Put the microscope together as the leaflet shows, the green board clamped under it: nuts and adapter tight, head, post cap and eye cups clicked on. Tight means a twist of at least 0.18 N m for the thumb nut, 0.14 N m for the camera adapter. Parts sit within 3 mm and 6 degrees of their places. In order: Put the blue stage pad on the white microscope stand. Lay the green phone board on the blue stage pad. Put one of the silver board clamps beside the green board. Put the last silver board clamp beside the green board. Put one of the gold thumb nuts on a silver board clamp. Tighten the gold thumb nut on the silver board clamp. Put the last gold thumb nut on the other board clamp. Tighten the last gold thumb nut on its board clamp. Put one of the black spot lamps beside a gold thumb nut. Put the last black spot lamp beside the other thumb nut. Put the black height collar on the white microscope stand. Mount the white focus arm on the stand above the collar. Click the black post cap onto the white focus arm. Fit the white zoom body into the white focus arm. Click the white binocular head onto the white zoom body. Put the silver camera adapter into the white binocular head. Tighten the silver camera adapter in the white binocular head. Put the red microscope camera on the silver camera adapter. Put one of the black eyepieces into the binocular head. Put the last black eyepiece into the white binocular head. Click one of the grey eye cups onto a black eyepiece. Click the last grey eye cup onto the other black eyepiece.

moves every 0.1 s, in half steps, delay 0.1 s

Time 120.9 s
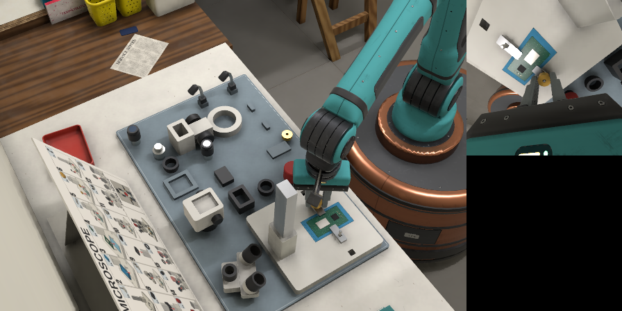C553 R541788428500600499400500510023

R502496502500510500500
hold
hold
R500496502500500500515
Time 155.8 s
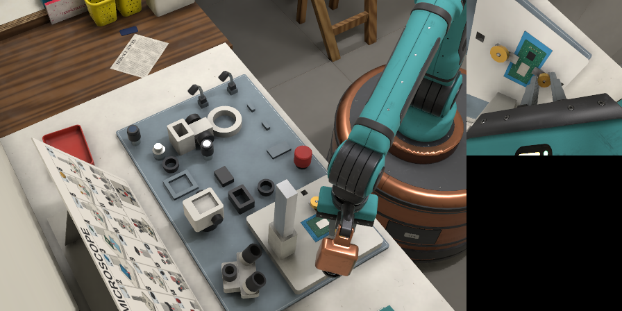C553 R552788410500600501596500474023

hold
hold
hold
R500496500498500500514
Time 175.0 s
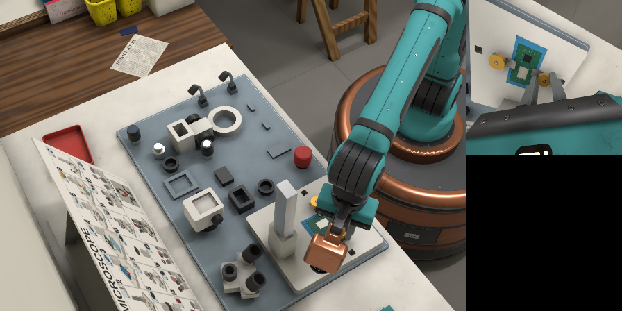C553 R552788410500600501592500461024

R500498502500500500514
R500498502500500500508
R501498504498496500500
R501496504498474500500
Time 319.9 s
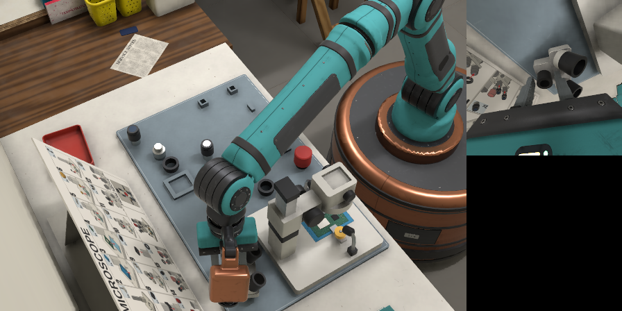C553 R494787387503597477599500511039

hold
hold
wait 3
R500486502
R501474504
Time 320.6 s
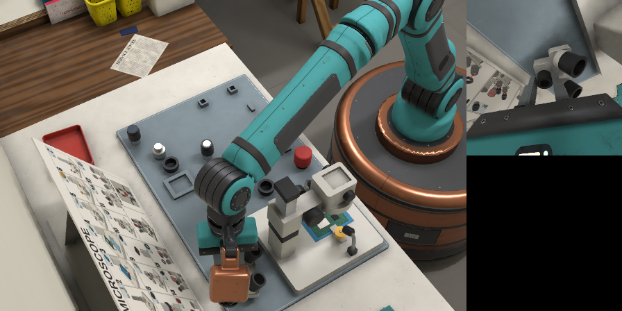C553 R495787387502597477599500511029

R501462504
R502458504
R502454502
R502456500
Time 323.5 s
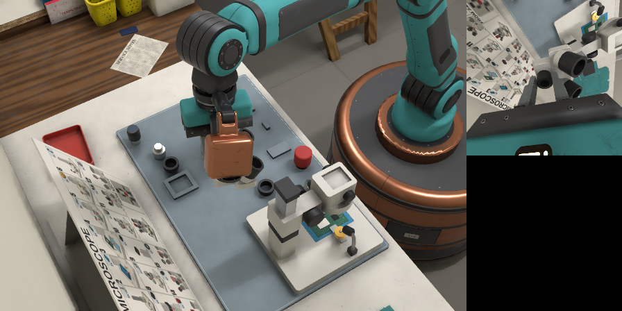C553 R493721410503597476596504526029

R591490569499480504500
R596498556500482502500
R600502544500482500500
R600508522502484498500
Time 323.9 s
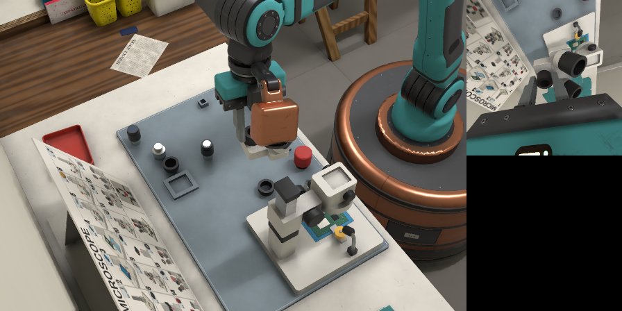C553 R507720422502597476592507538029

R601512499501484496500
R596514478501486496500
R590516464503488494500
R586516461503492494500
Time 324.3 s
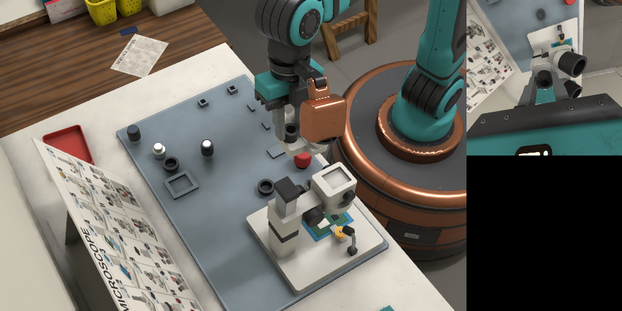C553 R525723423506597478588506547029

R580522464503492492500
R565530474
R544536484499496496500
R524536495
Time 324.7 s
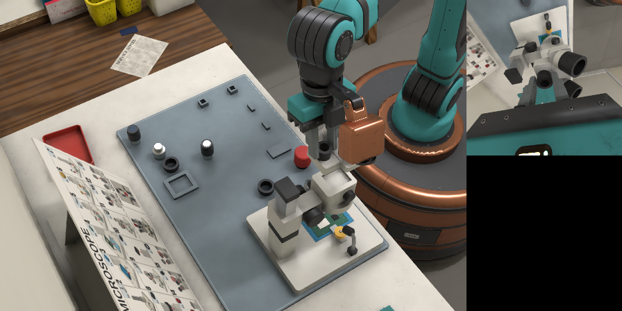C553 R539727417510597480586502551029

R510532503500498498500
R503528506
R501528506
R499526504
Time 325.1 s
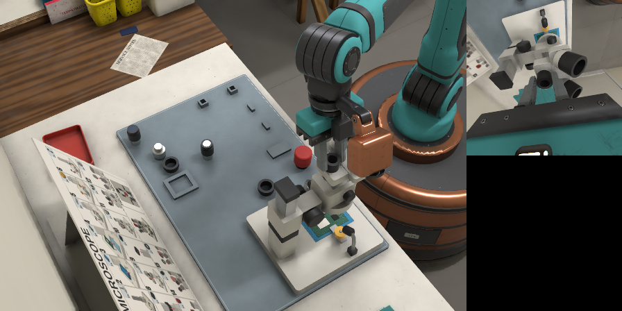C553 R542734416511597480585501552029

R499524504
hold
R501504504
hold
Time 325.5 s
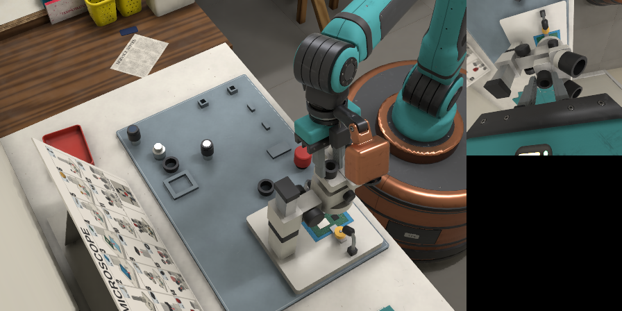C553 R541739416511597480585501552029

hold
R501498506
R503502508500500498500
R503502508
hold
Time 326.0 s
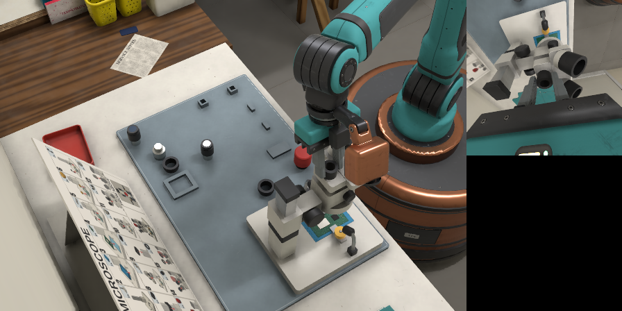C553 R542740417511597480585501552029

hold
hold
R502498504
R502500502
R502502502
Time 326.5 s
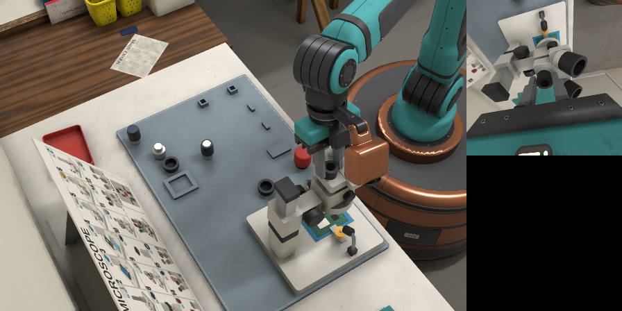C553 R542741417512597480585501552029

R500502502
R501500504
hold
hold
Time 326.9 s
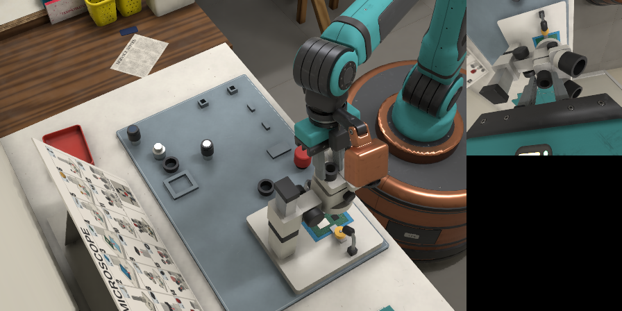C553 R542742417512597480585501552029

hold
R501498504
R501500504
R500504502
R500504502
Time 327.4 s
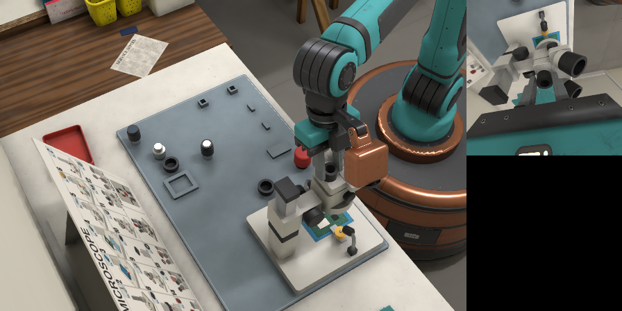C553 R542743417512597480585501552029

hold
hold
R500504502
R502506502
R500510502
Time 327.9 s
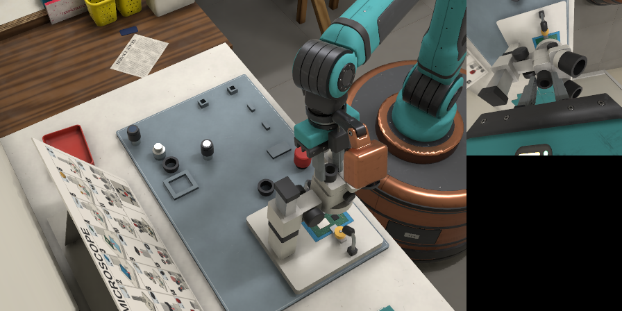C553 R542743417512597480585501552029

R500510502
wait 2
R500506502
R500500502
R500496502
R500492502
R498490502
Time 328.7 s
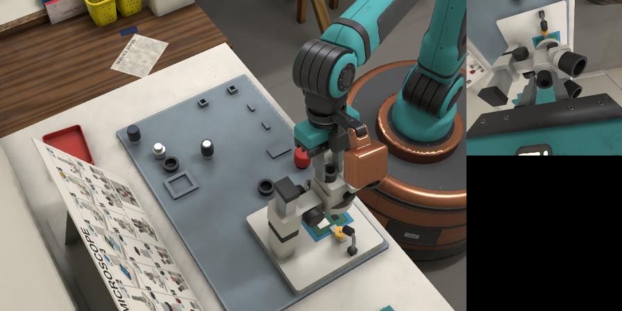C553 R542743417512597479585501552029

R499488504
hold
hold
R502490504
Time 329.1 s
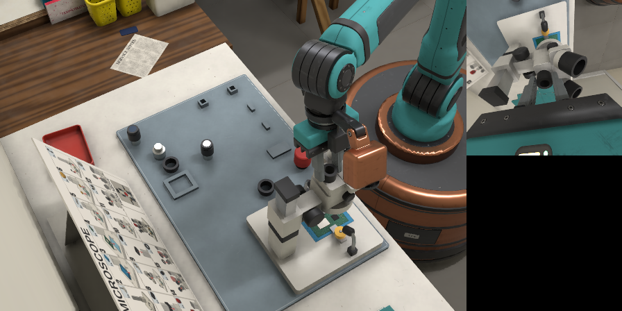C553 R542743417512597480585501552029

R504496503500500500514
R504496503500500500510
hold
hold
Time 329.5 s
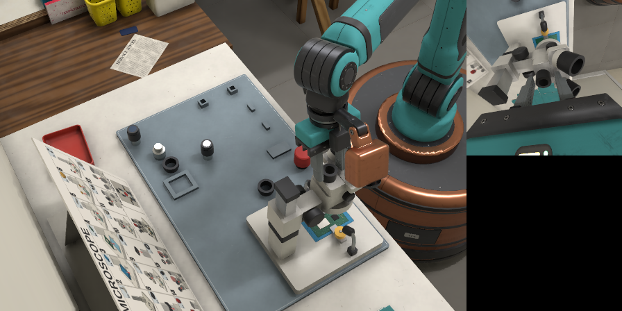C553 R542742417511597480585501552039

hold
R500498502
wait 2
R502486502
R502472502
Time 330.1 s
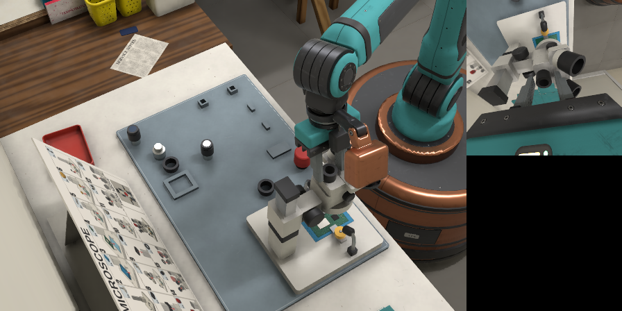C553 R542743417512597480585501552039

R502454502
R499444504
R493438511502500502500
R483440522504500501500
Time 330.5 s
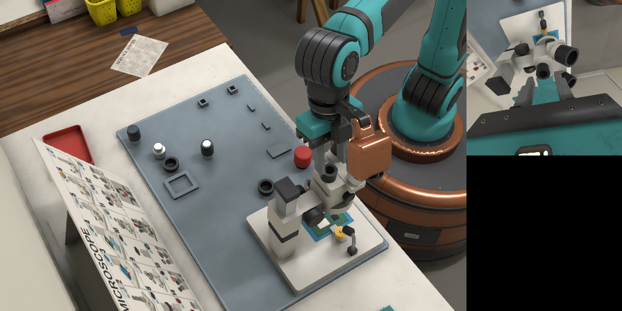C553 R542735417511597480585501552039

R461456545509500505500
R440476566513500506500
R425488576515500508500
R419496577515500508500
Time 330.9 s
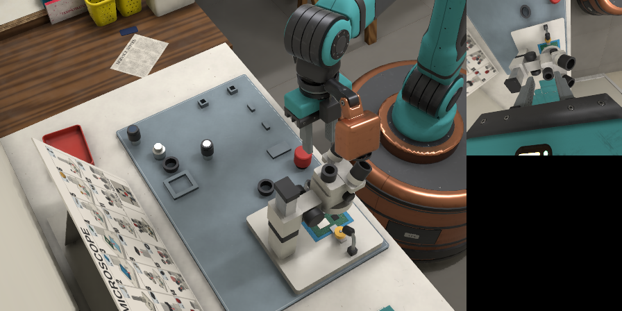C553 R535728425509599485585500552039

R417502573515500508500
R412512572513500508500
R410520566511500507500
R408530556
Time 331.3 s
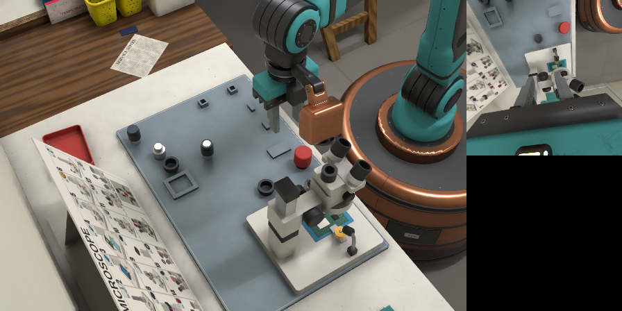C553 R520729437504600493585500552039

R409536548504500503500
R411540542
R413542543502500502500
R411542546504500501500
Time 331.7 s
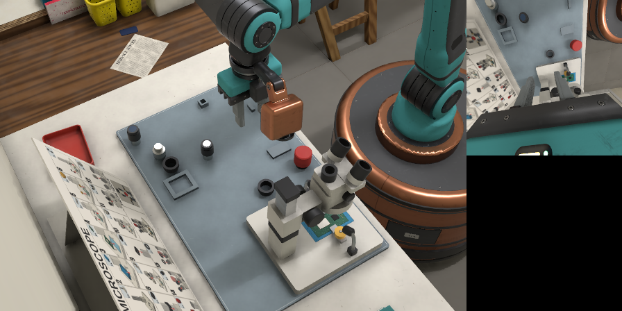C553 R503736445503600495585500552039

R409542546
R407542542502500504505
R407544542502500504500
R407546546
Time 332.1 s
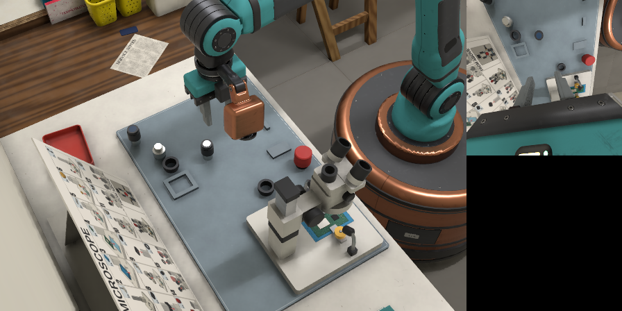C553 R487744452502600497585500552044

R407544544502500502497
R406542540502500502500
R404540538502500504500
R408542536504500503500
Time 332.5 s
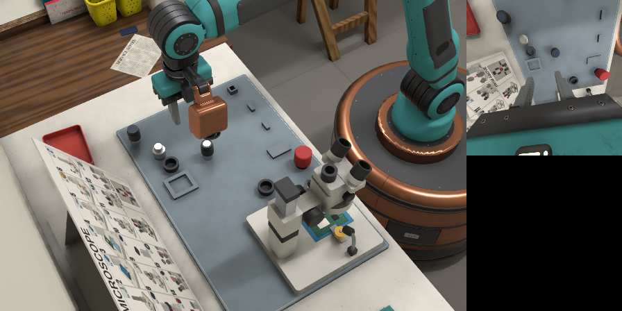C553 R470752459502600498585500552041

R416544535
R429550531
R447556525
R466560516
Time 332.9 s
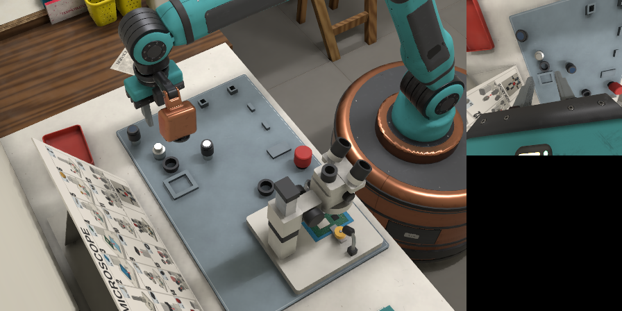C553 R456761465501600500585500552041

R481560508
R493558505
R498554500
R502550498
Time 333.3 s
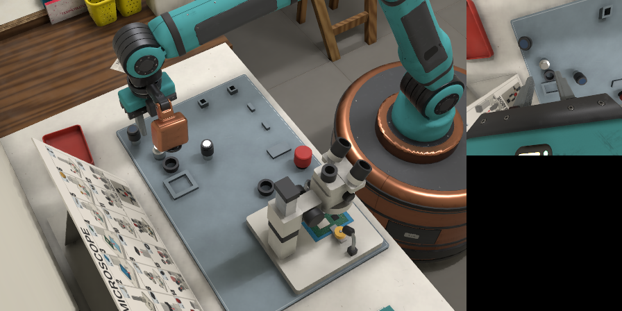C553 R452772467500600500585500552041

R502550498
R504548499
R504544501
R502534502
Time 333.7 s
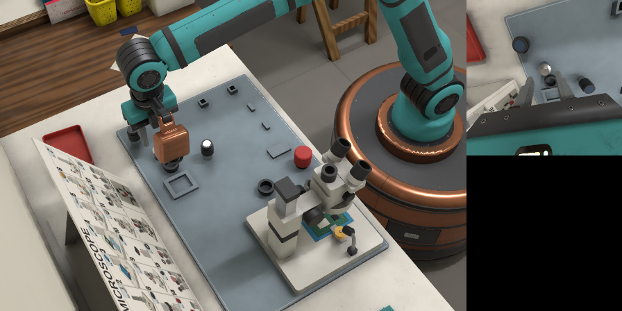C553 R452781467500600500585500552041

R502520502
hold
hold
R502496500
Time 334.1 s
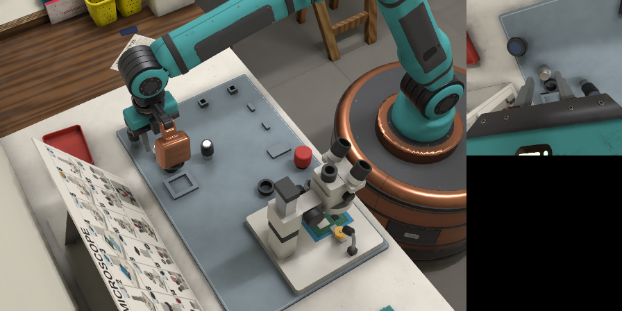C553 R452785467500600500585500552041

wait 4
R504496498
hold
hold
R502498500
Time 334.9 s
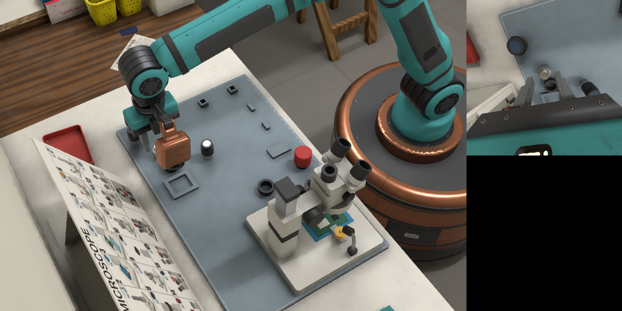C553 R452785466500600500585500552041

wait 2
R502508500
R500520500500500502503
R500530502
R500532502500502500494
